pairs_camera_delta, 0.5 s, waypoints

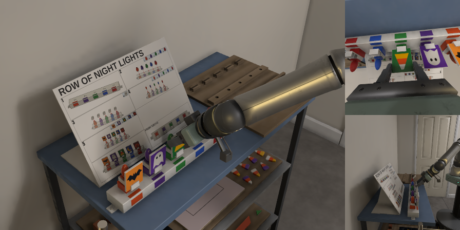R 21 62 1100, -50 27 82, -70 44 -57, 57. Base. Camera 1703, 0 -80 -61

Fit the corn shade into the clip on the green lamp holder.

position x=+0 y=+2 z=+1 rotation rx=-0.2 ry=-0.4 rz=+0.6 grip=-8 | base forward=+0 left=+0 turn_left=+0.0
